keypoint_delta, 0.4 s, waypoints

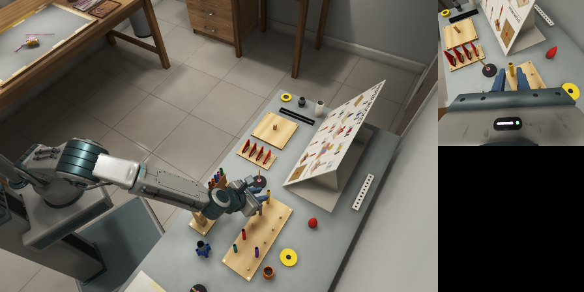R 44 904 431, 61 67 42, 56 0 -83, 24. Base. Camera 1785, -9 81 57, 99 11 0

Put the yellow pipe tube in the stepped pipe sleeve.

R519524515501499498501499498 B500500500
